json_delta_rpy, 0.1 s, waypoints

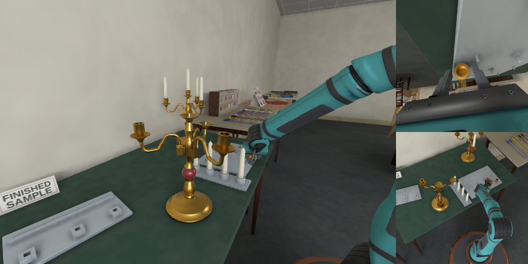R 594 -146 29, 47 -52 -71, 74 67 0, 48. Base. Camera 67 605 411, 77 -58 -28, -60 -80 1

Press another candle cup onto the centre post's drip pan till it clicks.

{"arm": {"position": {"x": 1.6, "y": -1.2, "z": -1.4}, "rotation": {"roll": -0.3, "pitch": -0.1, "yaw": 0.7}}, "base": {"forward": 0.0, "left": -0.1, "turn_left": 0.0}}
